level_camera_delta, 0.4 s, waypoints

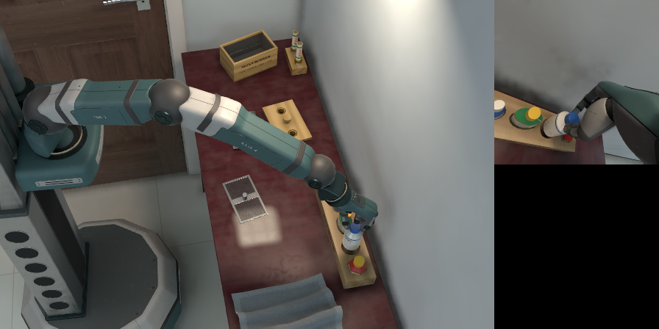R 265 1329 774, -2 100 -7, 98 1 -17, 12, tips 15 28 124, 15 64 125, 6 45 63. Base. Camera 2255, 0 81 59, 100 0 0

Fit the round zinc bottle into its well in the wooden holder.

R501507500500500499488t501511497i501490497m500500500 B500500500
